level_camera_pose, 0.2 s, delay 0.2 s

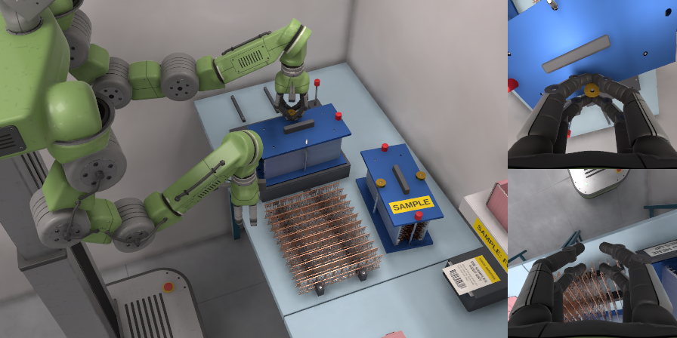R -54 1163 843, 0 100 -1, -2 1 100, 21, tips 18 -18 147, 18 18 146, -18 18 146, -18 -18 147. L 74 1079 1137, 0 100 -1, -100 0 8, 0, tips 19 5 147, 18 -7 147, -18 -6 146, -18 6 147. Base. Camera 1278, -2 76 65, 100 3 0
R487791461500600499498501600021t500500500i500500500m500500500r500500500 L519770534500600499400500508000t500500500i500500500m500500500r500500500 B500500500

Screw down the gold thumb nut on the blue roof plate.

Rt500499500i500500501m500500501 L519769534500600499447501585000t500485493i500522488m500519490r500478488
